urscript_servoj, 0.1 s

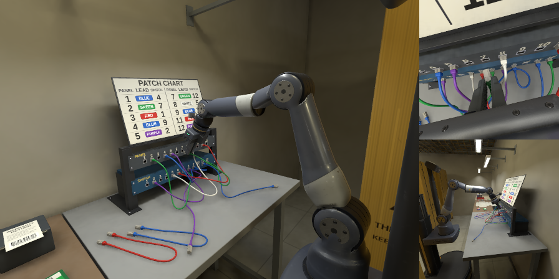R joints 3 29 66 5 54 -9, 658 -12 1043, 52 5 -85, 8 -100 0, 10. Torso joints 404. Base. Camera -25 585 1298, 66 -71 -22, -74 -68 -3
servoj([0.0479, 0.5041, 1.1522, 0.0888, 0.9426, -0.1632])
rq_move(231)
set_torso([0.404])
set_base([0.000, 0.000, 0.0000])

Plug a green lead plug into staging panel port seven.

servoj([0.0524, 0.5212, 1.1303, 0.1005, 0.9260, -0.1665])
rq_move(255)
set_base([0.000, 0.000, 0.0001])
